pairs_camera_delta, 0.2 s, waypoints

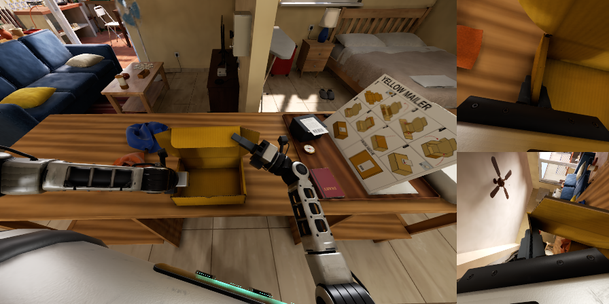R 23 -44 475, -84 -53 10, -1 20 98, 2. L -187 106 594, -1 17 98, 100 -1 1, 9. Base. Head 14 50. Camera 1347, 0 -65 -76

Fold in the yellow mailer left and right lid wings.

R: position x=+0 y=-9 z=-19 rotation rx=-28.6 ry=+0.5 rz=-0.1 grip=+22 | L: position x=-1 y=+5 z=+5 rotation rx=-0.3 ry=+0.1 rz=+0.3 grip=-9 | base forward=-1 left=+0 turn_left=+0.0 | head pan=-0.1 tilt=-0.1
